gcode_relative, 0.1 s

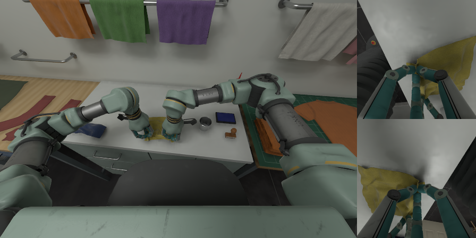R 399 33 451, 1 10 -99, -93 37 2, 1, tips 0 -6 147, 8 6 147, -8 7 147. L 412 161 451, -2 -12 -99, 97 24 -4, 2, tips 0 7 147, 7 -6 147, -8 -6 147. Base. Head 0 52. Camera 102 1 972, 62 0 -79, 0 -100 0

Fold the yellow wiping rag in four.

T1 G91 G1 X-0.3 Y-0.3 Z4.0 A0.0 B0.0 C0.0 S11.7
T2 G91 G1 X-0.2 Y-0.1 Z3.8 A0.0 B0.0 C0.0 S9.9
